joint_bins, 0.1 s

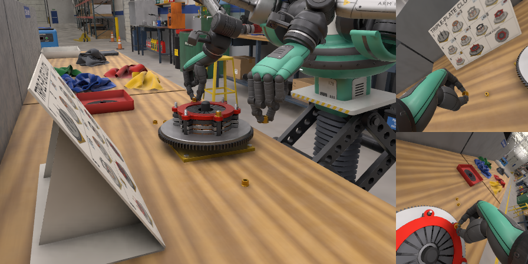R joints 121 20 -114 109 88 -101 150, 445 -85 120, -1 1 -100, 39 -92 -1, 1, tips 13 36 124, 16 58 125, 7 45 62, -10 43 56, -22 42 51. L joints 115 86 -101 134 63 -73 62, 447 287 160, 0 -2 -100, -98 -17 0, 1, tips 15 -35 124, 16 -58 125, 7 -45 63, -10 -43 56, -22 -42 51. Torso joints 230. Base. Camera 796 820 342, -35 -88 -32, -93 37 -1

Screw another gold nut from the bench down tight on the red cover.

128 126 127 124 132 126 133 0 128 128 128 128 128 128 128 128 128 128 128 128 128 128 128 128 128 128 128 128 128 128 0 128 128 128 128 128 128 128 128 128 128 128 128 128 128 128 128 128 128 128
